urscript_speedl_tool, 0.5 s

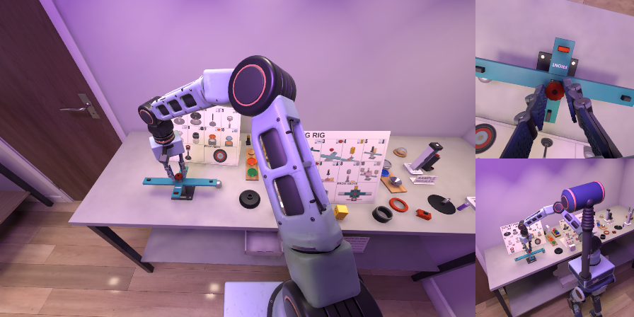R -235 571 469, 0 100 -1, -90 0 -43, 28. Base. Head 0 46. Camera 695, 0 72 70, 100 0 0

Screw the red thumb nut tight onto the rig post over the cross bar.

speedl(in_tool([-0.002, 0.001, 0.024, 0.00, 0.00, 0.00]), a=5)
rq_move(255)
set_base([0.000, 0.000, 0.000])
set_head([0.00, 0.00])
